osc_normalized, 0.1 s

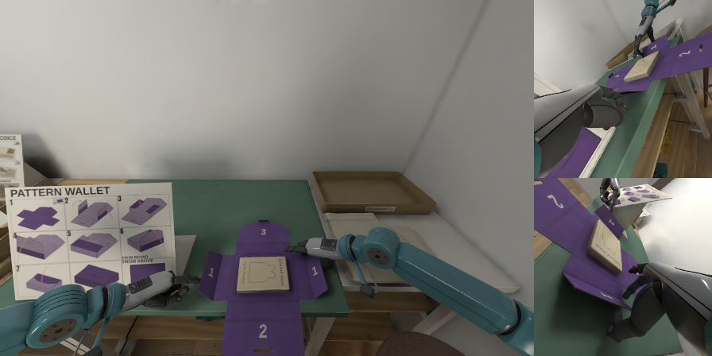R 489 -137 869, 26 7 -96, 39 91 17, 69, tips 16 17 107, 24 130 110, 4 72 125. L 382 238 856, 11 -28 -95, -75 61 -26, 0, tips 33 -78 94, 28 -110 122, 5 -41 64. Base. Camera 158 1 1383, 84 0 -54, 1 -100 0

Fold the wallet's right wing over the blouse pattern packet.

[0.003, 0.053, 0.008, 0.000, 0.000, 0.000, -0.46, 0.000, 0.000, 0.000, 0.000, 0.000, 0.000, 0.000, 0.000, 0.000, 0.001, -0.043, 0.009, 0.000, 0.000, 0.000, 1.00, 0.000, 0.000, 0.000, 0.000, 0.000, 0.000, 0.000, 0.000, 0.000, 0.000, 0.000, 0.000]
